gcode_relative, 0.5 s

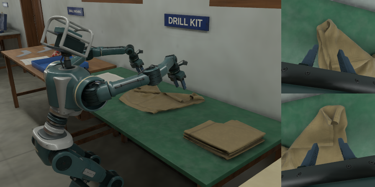R 674 -207 918, 43 3 -90, 6 -100 0, 53. L 671 199 923, 45 -3 -89, -4 -100 1, 52. Base. Camera -541 -1436 1519, 55 76 -35, 80 -60 -4

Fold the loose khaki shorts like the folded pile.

T1 G91 G1 X-76.4 Y-2.5 Z5.2 A-0.1 B9.0 C-1.8 S52.8
T2 G91 G1 X-84.1 Y-24.6 Z5.0 A0.4 B9.7 C5.6 S52.0
